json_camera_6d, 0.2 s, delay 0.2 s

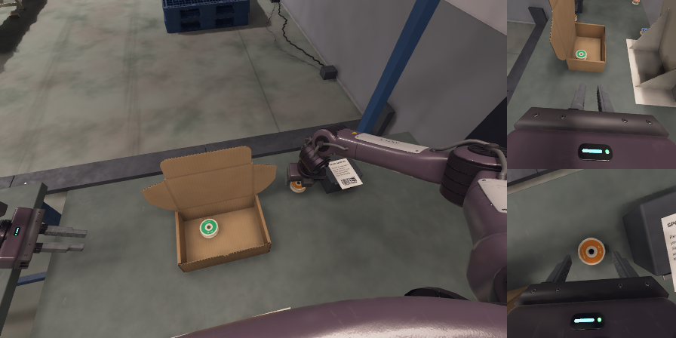R 162 44 860, -1 36 93, 100 -3 3, 78. L -394 161 559, 75 25 62, 23 78 -58, 21. Base. Head -13 53. Camera 763, 0 -60 -80
{"right": {"position": [0.162, 0.044, 0.860], "rotation": [-0.041, -0.932, 0.361, 0.999, -0.034, 0.027], "gripper": 0.078}, "left": {"position": [-0.394, 0.161, 0.559], "rotation": [0.627, -0.576, -0.525, 0.228, 0.780, -0.583], "gripper": 0.021}, "base": [0.000, 0.000, 0.000], "head": [-0.226, 0.926]}

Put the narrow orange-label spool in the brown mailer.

{"right": {"position": [0.162, 0.053, 0.890], "rotation": [-0.041, -0.934, 0.355, 0.999, -0.034, 0.026], "gripper": 0.051}, "left": {"position": [-0.395, 0.161, 0.559], "rotation": [0.627, -0.576, -0.525, 0.228, 0.780, -0.583], "gripper": 0.021}, "base": [0.000, 0.000, 0.000], "head": [-0.226, 0.926]}
